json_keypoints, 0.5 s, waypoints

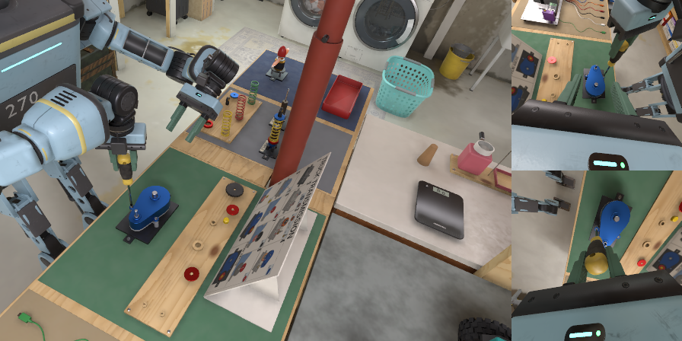R 390 -45 216, 1 -2 -100, 85 52 0, 32. L 468 89 269, -13 -78 -61, -99 16 0, 55. Base. Camera 841 -521 884, -17 68 -71, 91 39 16
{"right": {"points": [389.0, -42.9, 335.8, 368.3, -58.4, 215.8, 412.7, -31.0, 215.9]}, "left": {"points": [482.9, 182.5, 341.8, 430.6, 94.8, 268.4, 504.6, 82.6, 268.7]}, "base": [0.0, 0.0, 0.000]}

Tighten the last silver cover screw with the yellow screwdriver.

{"right": {"points": [388.1, -43.4, 333.7, 379.9, -40.0, 213.6, 397.2, -50.5, 213.9]}, "left": {"points": [483.0, 182.6, 342.5, 430.7, 95.1, 269.1, 504.7, 82.7, 269.4]}, "base": [0.1, -0.2, -0.001]}
